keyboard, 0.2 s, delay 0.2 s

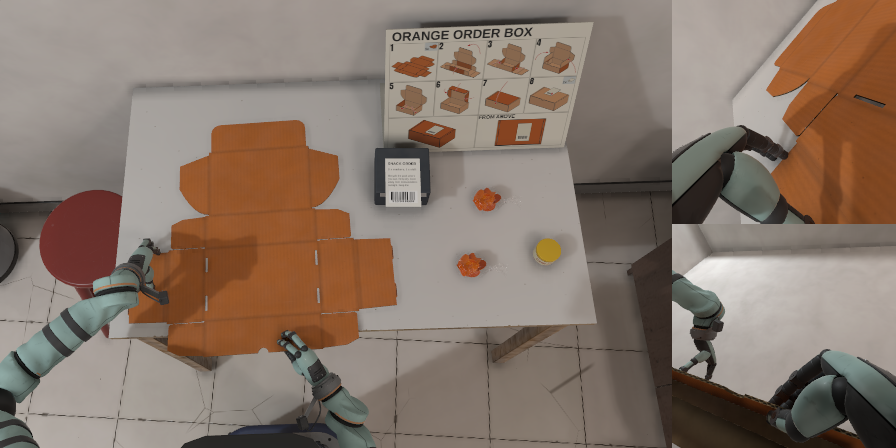R -147 1315 215, -70 36 61, -2 -87 49, 0, tips 11 31 103, 17 39 103, 2 47 106. L -433 1313 375, 0 100 0, 3 0 -100, 81, tips 13 11 103, 17 -79 107, 3 -90 105. Base. Camera 1326, -2 94 34, 100 3 0

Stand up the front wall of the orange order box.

R> r7 w2 k6 l1 L> r11 w4 x7 thumb 0 -7 1 index 0 4 0 middle 0 8 0
